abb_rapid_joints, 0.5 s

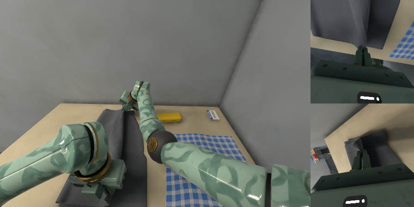R joints 72 -20 34 53 144 91 173, 754 -111 863, 50 40 -77, -38 -70 -61, 5. L joints 79 15 -71 121 133 -144 129, 365 21 896, 0 -1 -100, -48 -88 1, 4. Torso joints 239. Base. Head -26 35. Camera 189 -38 1289, 73 -35 -58, -44 -90 0
T_ROB_R: MoveAbsJ [72.0,-20.3,34.3,53.0,143.5,91.3,173.3], vmax, fine, tool0;
T_ROB_R: g_MoveTo 4.9;
T_ROB_L: MoveAbsJ [79.3,14.8,-71.3,121.3,133.3,-144.0,128.7], vmax, fine, tool0;
T_ROB_L: g_MoveTo 3.8;
Set_torso [238.8];
Set_base [0.0,0.0,0.0];
Set_head [-25.8,35.5];

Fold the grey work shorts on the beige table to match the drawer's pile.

T_ROB_R: MoveAbsJ [67.7,-20.0,37.8,57.7,149.4,90.4,167.8], vmax, fine, tool0;
T_ROB_R: g_MoveTo 6.2;
T_ROB_L: MoveAbsJ [80.5,4.6,-82.2,115.6,132.4,-150.3,140.4], vmax, fine, tool0;
T_ROB_L: g_MoveTo 6.0;
Set_torso [239.7];
Set_base [-0.2,-0.2,0.0];
